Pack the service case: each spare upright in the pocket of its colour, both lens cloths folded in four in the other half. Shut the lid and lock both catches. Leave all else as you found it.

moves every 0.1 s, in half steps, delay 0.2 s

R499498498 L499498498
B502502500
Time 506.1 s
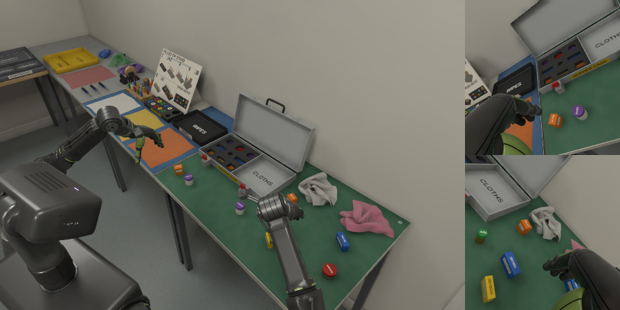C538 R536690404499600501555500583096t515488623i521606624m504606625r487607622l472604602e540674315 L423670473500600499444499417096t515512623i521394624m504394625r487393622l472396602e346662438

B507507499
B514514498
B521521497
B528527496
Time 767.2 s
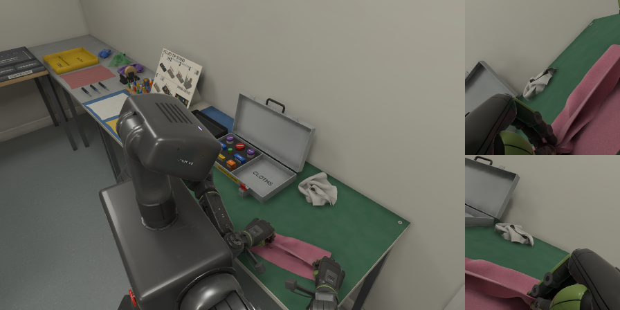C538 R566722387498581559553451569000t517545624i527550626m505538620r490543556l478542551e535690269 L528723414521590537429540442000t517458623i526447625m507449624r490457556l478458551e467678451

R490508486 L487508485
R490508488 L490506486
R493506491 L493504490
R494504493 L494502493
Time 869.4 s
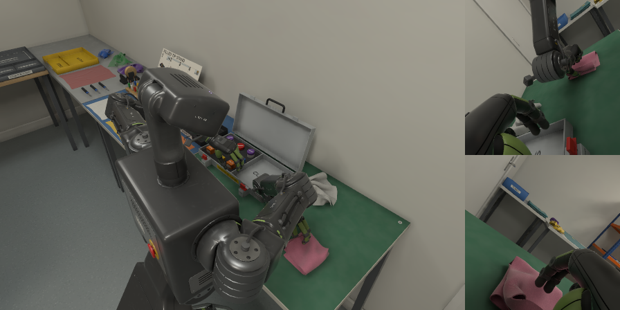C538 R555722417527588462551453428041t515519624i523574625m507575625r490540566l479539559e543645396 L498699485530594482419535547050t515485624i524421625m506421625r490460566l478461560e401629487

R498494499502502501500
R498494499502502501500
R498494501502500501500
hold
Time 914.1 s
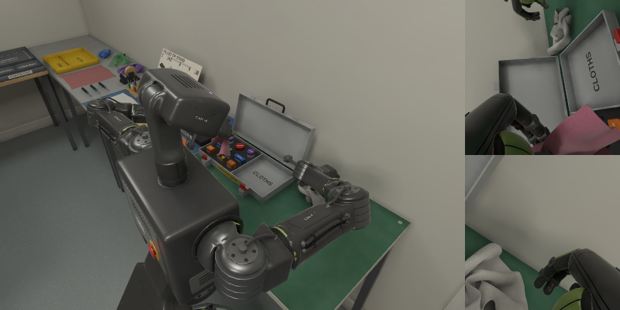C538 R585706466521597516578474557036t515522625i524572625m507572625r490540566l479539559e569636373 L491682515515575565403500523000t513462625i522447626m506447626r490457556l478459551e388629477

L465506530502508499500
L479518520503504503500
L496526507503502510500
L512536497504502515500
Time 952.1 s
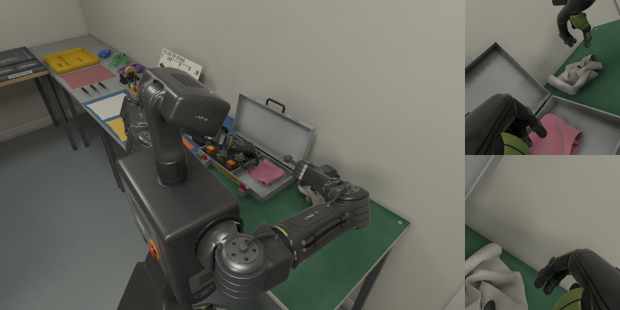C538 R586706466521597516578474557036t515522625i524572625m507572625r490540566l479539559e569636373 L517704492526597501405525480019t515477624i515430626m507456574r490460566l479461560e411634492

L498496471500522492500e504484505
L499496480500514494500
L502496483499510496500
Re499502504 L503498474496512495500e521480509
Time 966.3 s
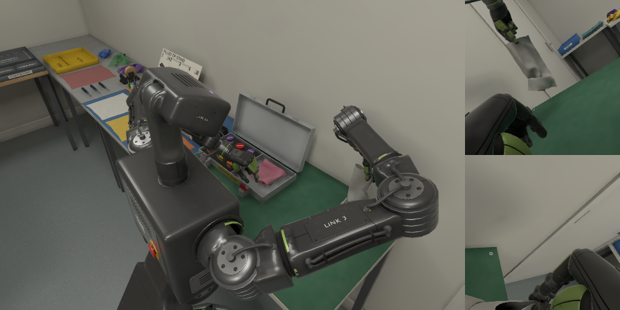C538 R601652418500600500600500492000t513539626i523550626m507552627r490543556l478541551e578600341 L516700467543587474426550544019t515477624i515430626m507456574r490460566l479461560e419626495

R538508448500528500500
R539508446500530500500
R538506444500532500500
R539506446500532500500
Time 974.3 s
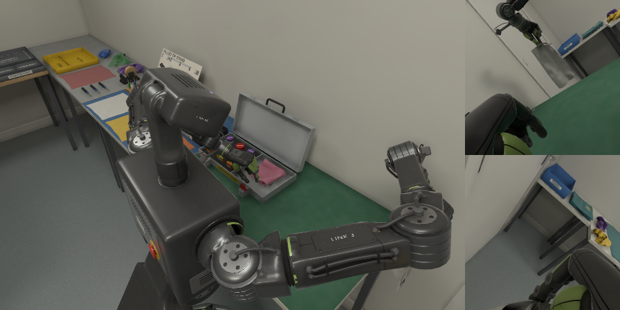C538 R629669383503600496568495427000t513538626i523550625m507552627r490543556l478541551e581610333 L517700467543587474426550544019t515477624i515430626m507456574r490460566l479461560e419626495

R497554503494500493500
R497556503495502495500
R496556501495502495500
R497554503494500493500
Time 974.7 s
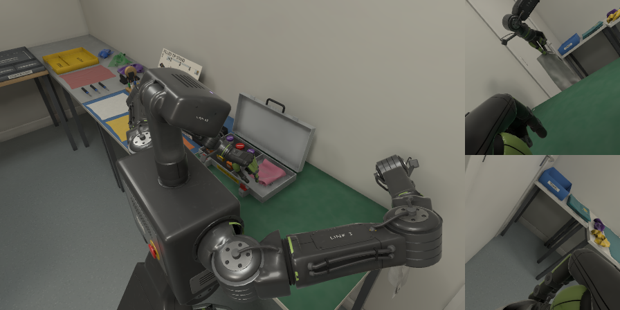C538 R629681384508599491567488427000t513539626i523550626m507552627r490543556l478541551e582615337 L517700467543587474426550544019t515477624i515430626m507456574r490460566l479461560e419626495

R497554503494500493500
R495554504494502493500
R495552504494502493500
R493550506494502493500
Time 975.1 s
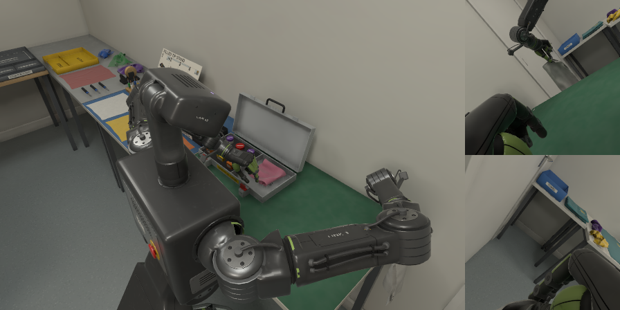C538 R629693385512598486566482427000t513539626i523550626m507552627r490543556l478541551e582622342 L517700467543587474426550544019t515477624i515430626m507456574r490460566l479461560e419626495

R491546511494500493500
R486540516495500495500
R479530522495500495500
R473524528494500493500
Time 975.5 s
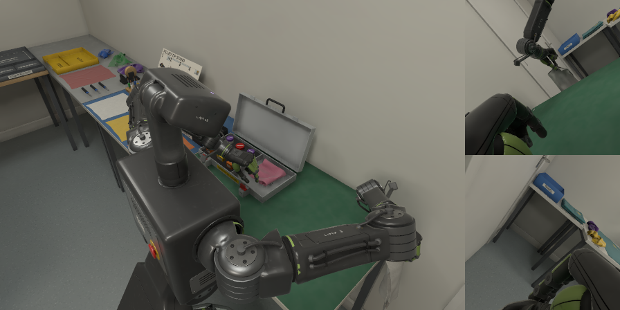C538 R628705387516597482564476427000t513539626i523550626m507552627r490543556l478541551e581630349 L516700467543587474426550544019t515477624i515430626m507456574r490460566l479461560e419626495

R468518534494500493500
R466512536494500493500
R463510539492500494500
R462508542492500494500
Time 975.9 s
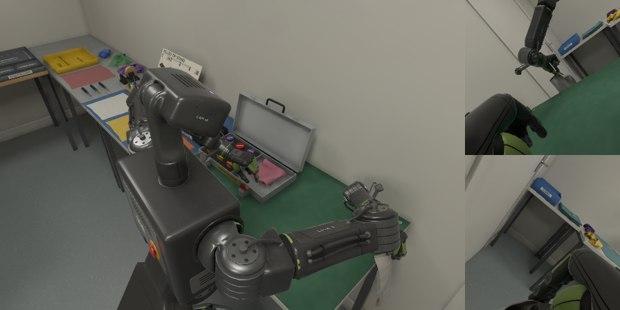C538 R623710392520596478563471428000t513539626i523550626m507552627r490543556l478541551e577635358 L516700467543587474426550544019t515477624i515430626m507456574r490460566l479461560e419626495

R462506542495500495500
R464504541497500497500
R461504540
R461500540
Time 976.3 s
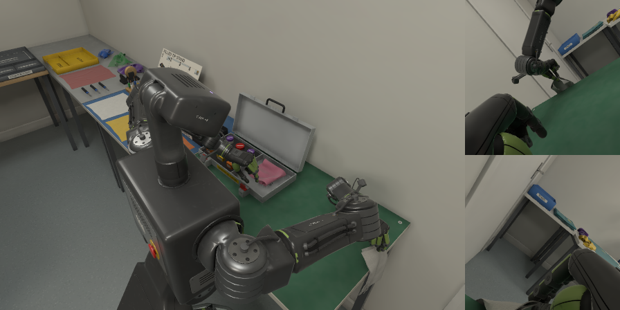C538 R614713402524593472561463430000t513539626i523550625m507552627r490543556l478541551e572639368 L516700467543587474426550544019t515477624i515430626m507456574r490460566l479461560e419626495

R464498541
R464500541
R462498542e464526535
R462496542e462530535
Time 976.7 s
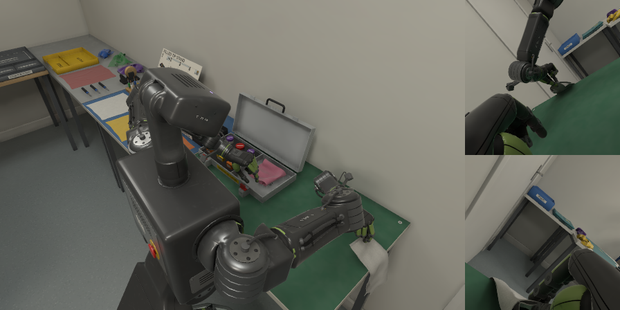C538 R606713411524593472561463430000t513539626i523550625m507552627r490543556l478541551e566642376 L516700467543587474426550544019t515477624i515430626m507456574r490460566l479461560e419626495

R461498540e458528536
R463498539e456526535
R466498534e455524533
R473500528e455520531
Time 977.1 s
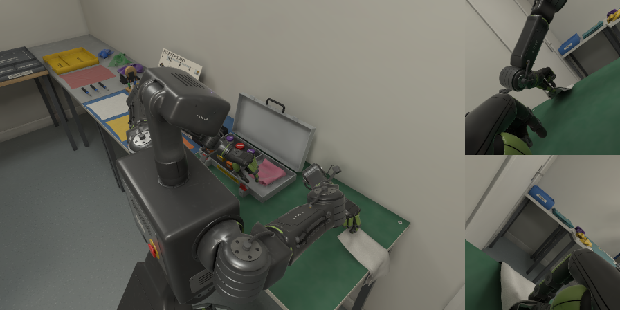C538 R598713421524593472561463430000t513539626i523550625m507552627r490543556l478541551e558647383 L516700467543587474426550544019t515477624i515430626m507456574r490460566l479461560e419626495

R479498520e463514525
R485498513e472510520
R493496504e484506511
hold
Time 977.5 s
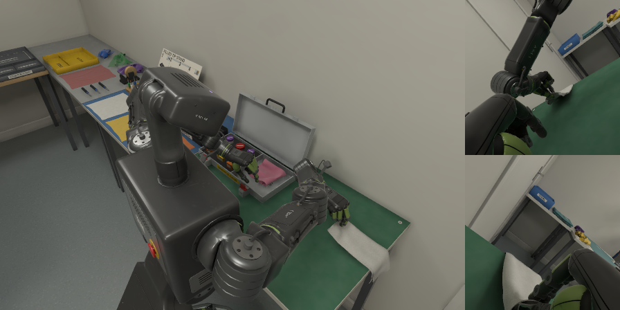C538 R592714428524593472561463430000t513539626i523549625m507552627r490543556l478541551e550651389 L516700467543587474426550544019t515477624i515430626m507456574r490460566l479461560e419626495

R499498496
hold
hold
hold
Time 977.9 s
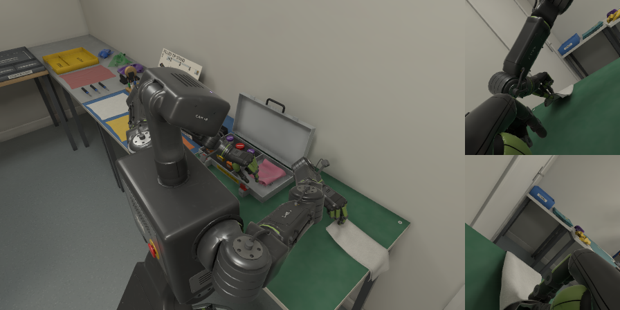C538 R591713429524593472561463430000t513539626i523549625m507552627r490543556l478541551e548651390 L516700467543587474426550544019t515477624i515430626m507456574r490460566l479461560e419626495

hold
hold
R498496494
hold
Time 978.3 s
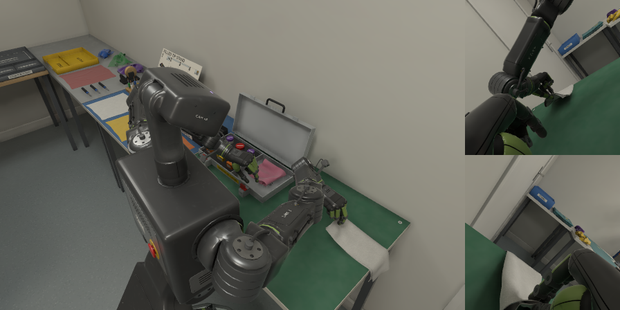C538 R591714429524593472561463430000t513539626i523549625m507552627r490543556l478541551e548651390 L516700467543587474426550544019t515477624i515430626m507456574r490460566l479461560e419626495

hold
hold
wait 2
R500496494 B500501500
R502498491 B500502501
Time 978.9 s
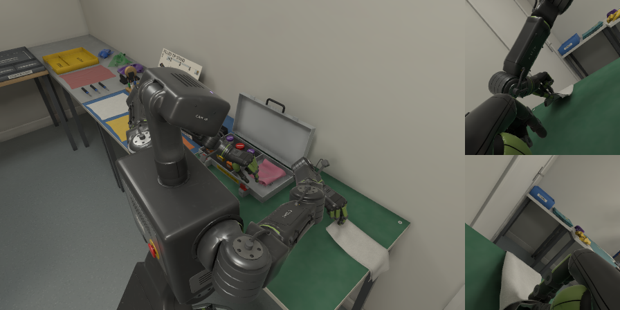C538 R591713429524593472561463430000t513539626i523549625m507552627r490543556l478541551e549651390 L516700467543587474426550544019t515477624i515430626m507456574r490460566l479461560e419626495

R503498489 B500503502
R503498489500502500500 B500503502
R506496486 B500504502
R508498483 B500505502
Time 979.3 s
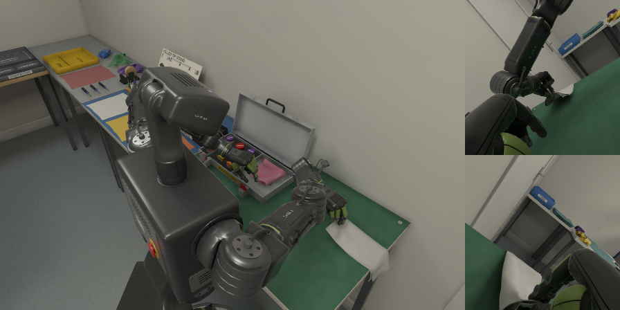C538 R591713429524593472561463430000t513539626i523549625m507552627r490543556l478541551e549651389 L516700468543587474425550544019t515477624i515430626m507456574r490460566l479461560e418626496

R507498481 B500506502
R507496479500502500500 B500506503
R509496479 B500507504
R510498476 B500508504
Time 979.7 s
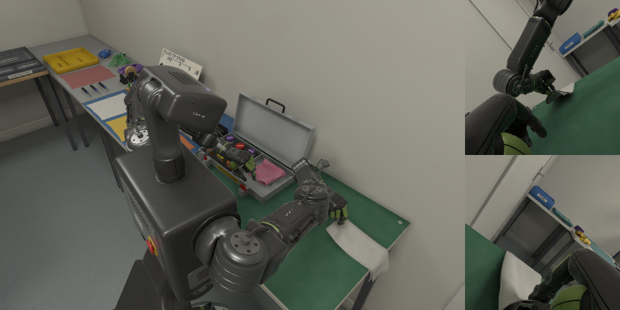C538 R591713428524593472561463430000t513539626i523549625m507552627r490543556l478541551e551651389 L514700470543587475425550544019t515477624i515430626m507456574r490460566l479461560e416626497

R511498474500502500500 B500509504
R513498473 B501509505
R513498472500502500500 B501510505
R514498469500502500500 B500511505
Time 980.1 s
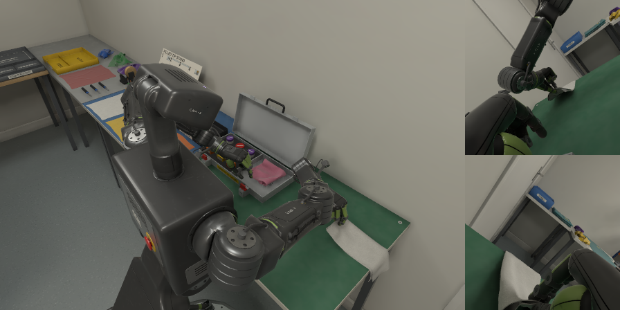C538 R591713428524593472561463430000t513539626i523549625m507552627r490543556l478541551e554651389 L511700473543587475425550543019t515477624i515430626m507456574r490460566l479461560e413626499

R516498469500504500500 B500511505
R516496467 B500511506
R517496464500502500500 B500512506
R518498462500502500500 B500513506
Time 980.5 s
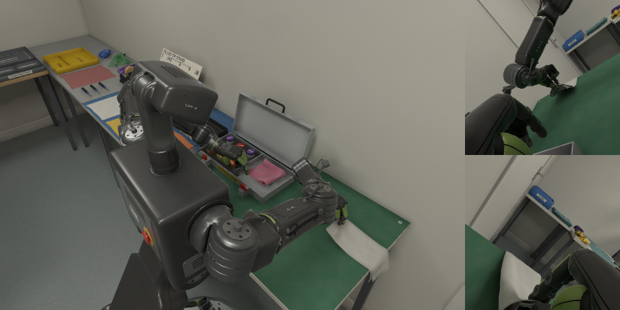C538 R591713429524593472561463430000t513539626i523549625m507552627r490543556l478541551e556650389 L506700478544587476424550541019t515477624i515430626m507456574r490460566l479461560e409626502

R519498464500504500500 B500514507
R520498461 B500514507
R520498461500502500500 B500515507
R522498459500504500500 B501515507
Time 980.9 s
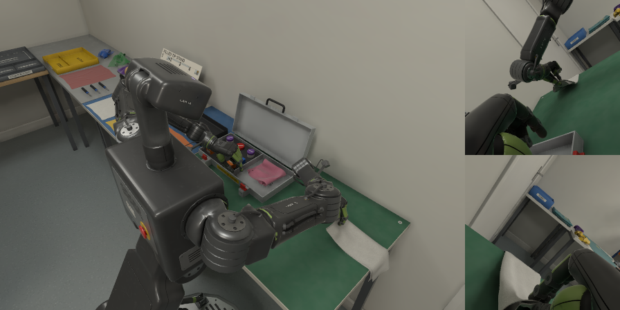C538 R591713428524593472561463430000t513539626i523549625m507552627r490543556l478541551e558649389 L501700483544587477423550540019t515477624i515430626m507456574r490460566l479461560e403626506

R522498459 B501515508
R521498457500504500500 B500516508
R523498454 B500516508
R523496454500504500500 B500516508
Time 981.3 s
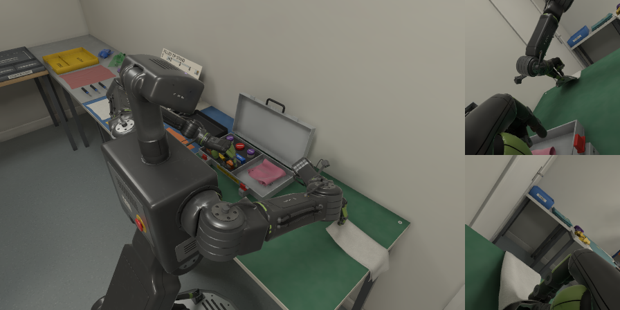C538 R591713429524593472561463430000t513539626i523549625m507552627r490543556l478541551e559648390 L495700490545587478422550538019t515477624i515430626m507456574r490460566l479461560e397626509

R523498454500504500500 B500517508
R525500454500504500500 B500517508
R525498454500504500500 B500517508
R525498454 B500517509
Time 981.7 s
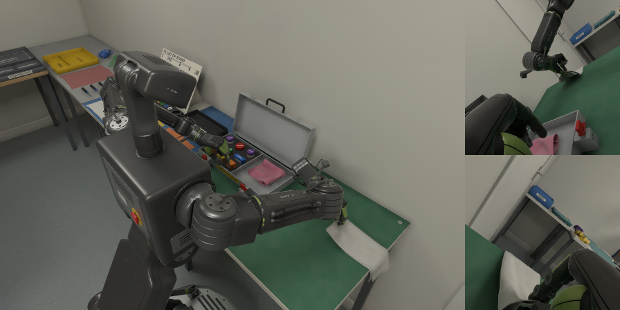C538 R591713428524593472561463430000t513539626i523549625m507552627r490543556l478541551e559647390 L488700496545587479421550536019t515477624i515430626m507456574r490460566l479461560e389626514

R524498452500504500500 B501518509
R524498452 B501518509
R526498453500504500500 B500518508
R525498454500504500500e512500459 B500518508
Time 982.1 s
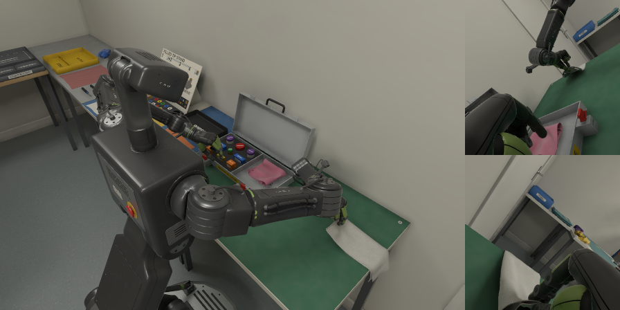C538 R591713428524593472560463430000t513539626i523549625m507552627r490543556l478541551e559646391 L481700503546587480420550534019t515477624i515430626m507456574r490460566l479461560e381626518

R524498452500504500500 B500518509
R524498452500504500500 B500518509
R526498453 B500517509
R526498451500504500500 B500517508
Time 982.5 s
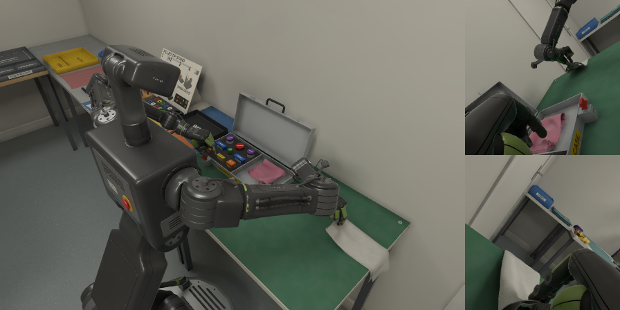C538 R591713428524593471561463430000t513539626i523549625m507552627r490543556l478541551e557645391 L474700509546587481420550532019t515477624i515430626m507456574r490460566l479461560e373626522

R524498452500504500500 B500517509
R523498454500504500500 B501517508
R523498454 B501517508
R523498456500504500500 B500517508
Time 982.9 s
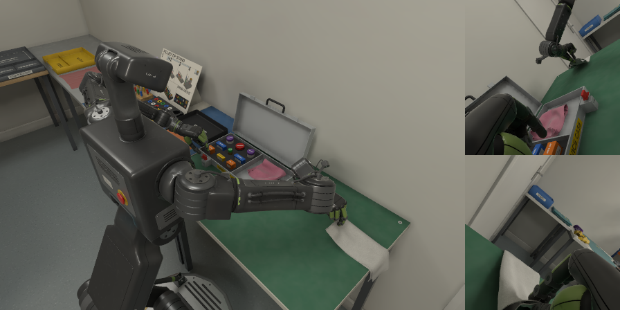C538 R591713428525593472561462430000t513539626i523549625m507552627r490543556l478541551e554644392 L465700516547587482419550530019t515477624i515430626m507456574r490460566l479461560e365626526

R523498456 B500517509
R521498457500504500500 B500516508
R521498457 B500516508
R522498459500504500500 B500516507
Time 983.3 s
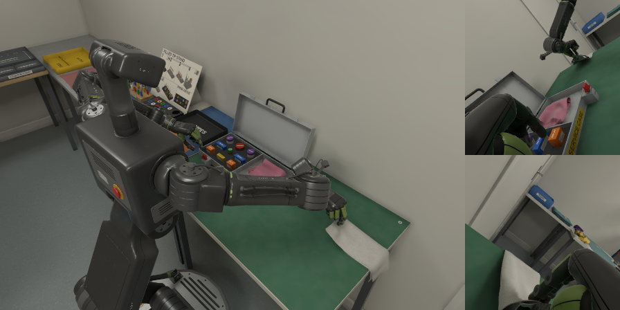C538 R591713428524593472561462430000t513539626i523550625m507552627r490543556l478541551e551642393 L457700522547587483418550528019t515477624i515430626m507456574r490460566l479461560e357626529

R520498459 B500515507
R520498461500502500500 B500514507
R518498462500502500500 B501514507
R519498464500504500500 B501514507
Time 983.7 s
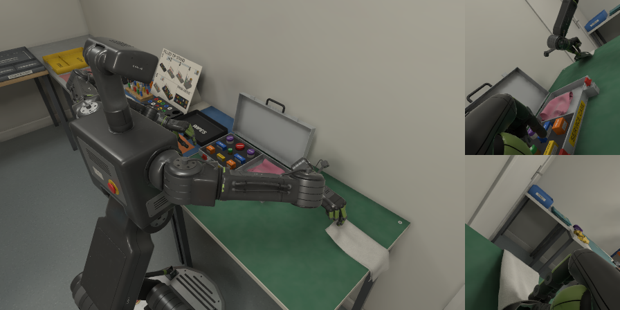C538 R591713428524593471561462430000t513539626i523550625m507552627r490543556l478541551e548641394 L450700527547587484417550526019t515477624i515430626m507456574r490460566l479461560e350626532

R518498466 B500513507
R516498469500502500500 B500512506
R516498467 B500512505
R516498469501502498500 B500511505
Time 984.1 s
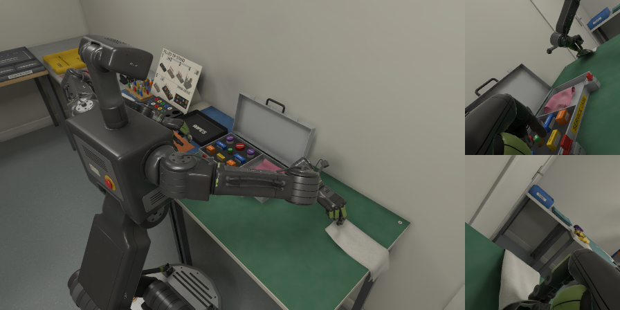C538 R591713429524593471561463430000t513539626i523550625m507552627r490543556l478541551e544640396 L444700532548587485417550525019t515477624i515430626m507456574r490460566l479461560e343626535

R515498471501504498500 B500511506
R511498474 B500510505
R512498476 B500509505
R510498476500502500500 B500508504
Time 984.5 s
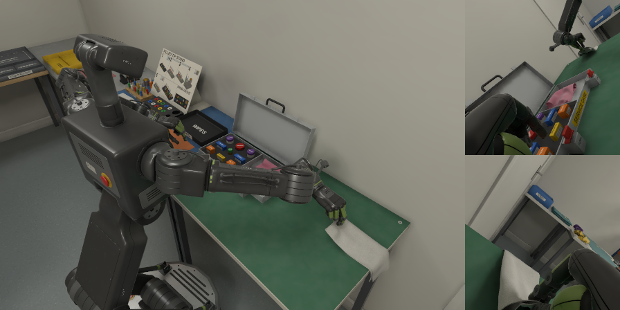C538 R591713428525593472560462430000t513539626i523550625m507552627r490543556l478541551e541639397 L438700535548587486416550523019t515477624i515430626m507456574r490460566l479461560e338626537

R511498478 B500508504
R509498479 B500508503
R507498481 B501507503
R506498486500502500500 B501505503
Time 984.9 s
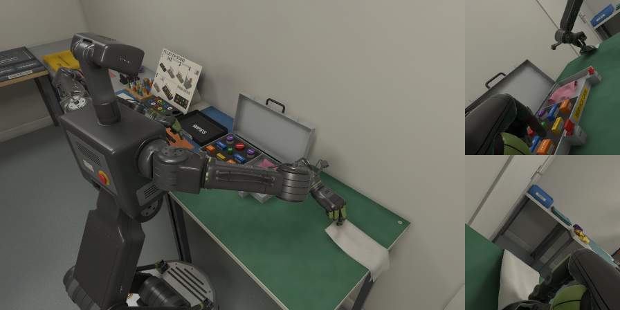C538 R591713428525593472560462430000t513539626i523550625m507552627r490543556l478541551e539639398 L435700538548587487416550522019t515477624i515430626m507456574r490460566l479461560e333626538

R507498488 B500504503
R505498488 B500504502
R503498489 B500504501
R502498493
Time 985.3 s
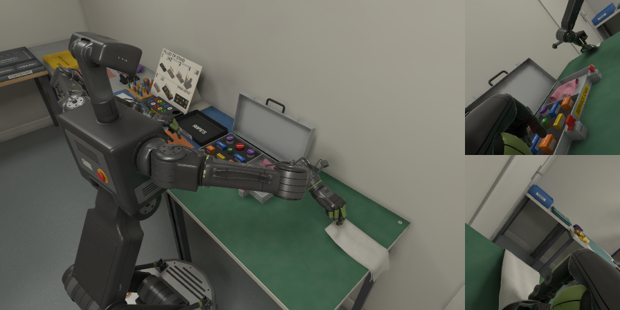C538 R591713429525593472560462430000t513539626i523550625m507552627r490543556l478541551e537639399 L432700540548587487416550522019t515477624i515430626m507456574r490460566l479461560e331626539

R501498496 B500502501
hold
R499498496
hold
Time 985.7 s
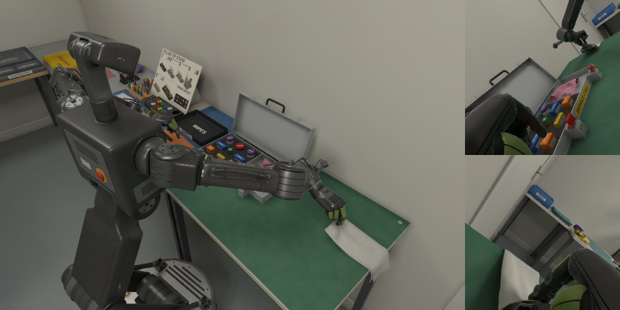C538 R591713429525593472560462430000t513539626i523550625m507552627r490543556l478541551e536639400 L431700540548587487416550521019t515477624i515430626m507456574r490460566l479461560e329626540

hold
hold
hold
hold
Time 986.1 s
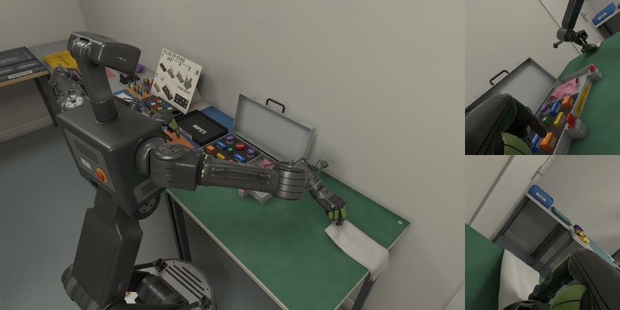C538 R591713428525593472561462430000t513539626i523550625m507552627r490543556l478541551e536639399 L431700540548587487416550521019t515477624i515430626m507456574r490460566l479461560e329626540

R492498508
R482498517
R474498526
R470498533
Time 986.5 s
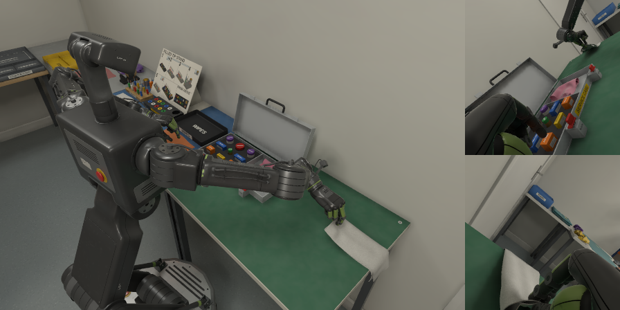C538 R590713429525593472561462430000t513539626i523550625m507552627r490543556l478541551e536639400 L431700540548587487416550521019t515477624i515430626m507456574r490460566l479461560e329626540

R465498539
R464498541
R464498541
R463498539
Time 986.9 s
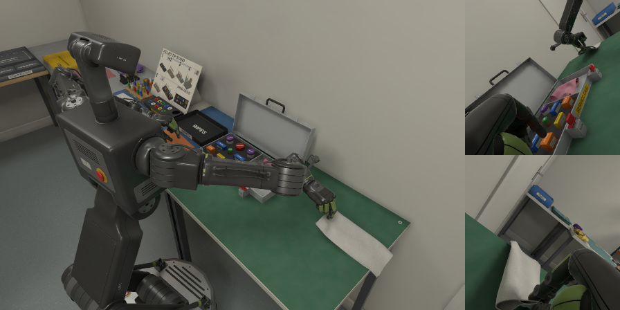C538 R584713436525593472560462430000t513539626i523550625m507552627r490543556l478541551e536640404 L431700540548587487416550521019t515477624i515430626m507456574r490460566l479461560e329626540

R463498539
R464498541
R466498541500498500500e496498538
R464498541e496490545
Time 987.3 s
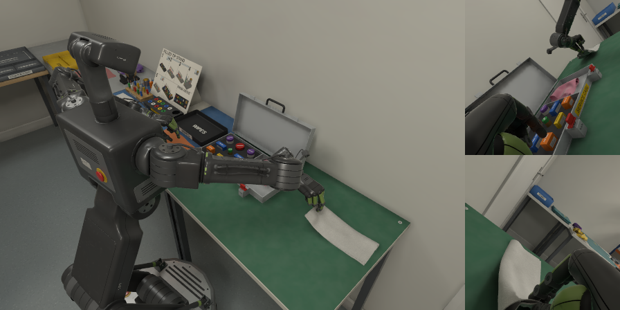C538 R575713446525593472560462430000t513539626i523550625m507552627r490543556l478541551e536641411 L431700540548587487416550521019t515477624i515430626m507456574r490460566l479461560e329626540

R466498541e494488547
R465498539e493490550
R470498533
R473496530
